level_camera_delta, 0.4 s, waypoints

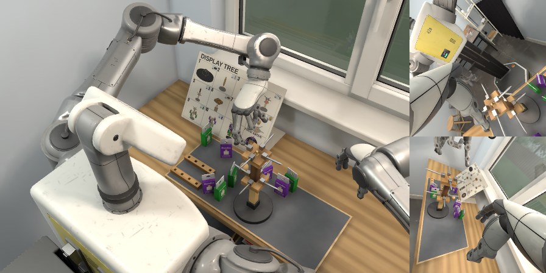R 345 839 634, 0 100 0, -18 0 98, 82, tips 11 2 134, 26 99 135, 7 100 135, -11 43 71. L 95 806 798, 23 95 -19, 66 -1 75, 98, tips 9 8 133, 23 -110 136, 5 -102 135, -11 -43 71. Base. Camera 1192, -3 72 69, 100 5 0

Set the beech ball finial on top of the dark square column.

R500500500t500499500i500500500m500500500r500500500 L500499503500497501497t500496500i503501500m502499500r500500500 B500500500
